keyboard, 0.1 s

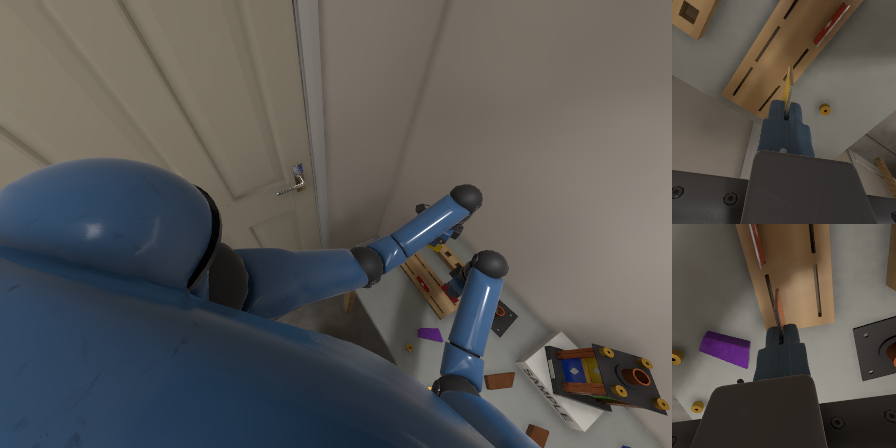R 392 756 233, 0 100 0, 89 0 46, 2. L 331 666 376, -1 100 0, -59 0 -81, 2. Base. Camera 891, 0 83 56, 100 0 0

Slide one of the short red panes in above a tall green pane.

R> x2 L> x2 B -5 -6 -1.4
